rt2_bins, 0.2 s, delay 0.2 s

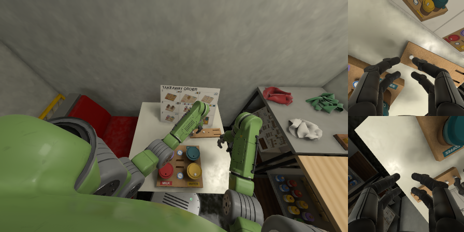R 437 -183 154, -1 1 -100, 24 97 0, 23, tips 18 -20 147, 18 20 146, -18 19 147, -18 -20 147. L 511 20 77, -1 1 -100, 70 -71 -1, 24, tips 19 20 146, 18 -20 147, -18 -19 147, -18 20 146. Base. Camera 102 23 816, 54 19 -82, 33 -95 0

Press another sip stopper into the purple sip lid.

0 136 123 128 128 128 128 207 128 128 128 128 128 128 128 128 128 128 128 128 128 128 128 128 128 128 206 128 128 128 128 128 128 128 128 128 128 128 128 128 128 128
